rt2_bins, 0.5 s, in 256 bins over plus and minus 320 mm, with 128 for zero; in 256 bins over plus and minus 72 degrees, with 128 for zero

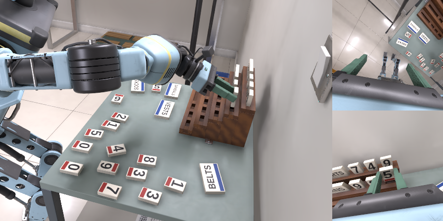R 733 -300 161, 83 -41 -38, -44 -90 1, 33. L 474 154 384, 0 0 -100, 0 -100 0, 110. Base. Camera 356 -959 594, 22 79 -58, 97 -21 8

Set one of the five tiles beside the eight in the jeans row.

0 128 128 122 128 128 128 202 128 128 128 128 128 128 0 128 128 128
